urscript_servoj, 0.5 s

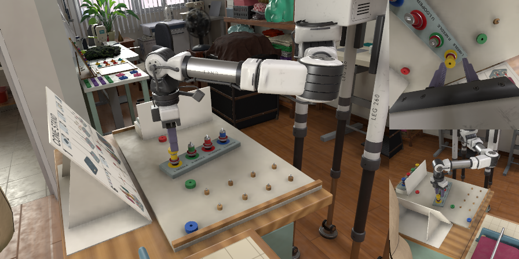R joints -46 95 83 99 84 96 146, 753 -32 104, 0 0 -100, 34 94 0, 40. Torso joints 628. Base. Camera 1040 666 501, -41 -80 -44, -86 50 -10
servoj([-0.8092, 1.6643, 1.4500, 1.7344, 1.4595, 1.6744, 2.5560])
rq_move(163)
set_torso([0.628])
set_base([0.000, 0.000, 0.0000])

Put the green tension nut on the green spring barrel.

servoj([-0.9183, 1.6479, 1.4707, 1.7257, 1.4794, 1.6578, 2.0729])
set_torso([0.629])
